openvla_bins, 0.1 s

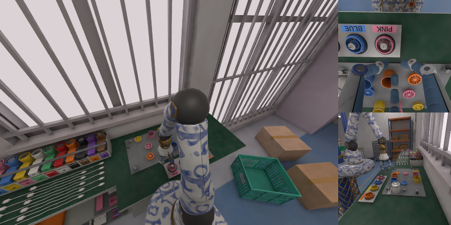R -22 300 739, 0 77 64, -100 -5 6, 31, tips 0 -24 146, 21 12 147, -21 12 147. Base. Camera 1549, 0 -77 -63

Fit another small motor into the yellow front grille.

112 122 133 128 127 127 56 128 128 128 128 128 128 128 128 128 128 128 128
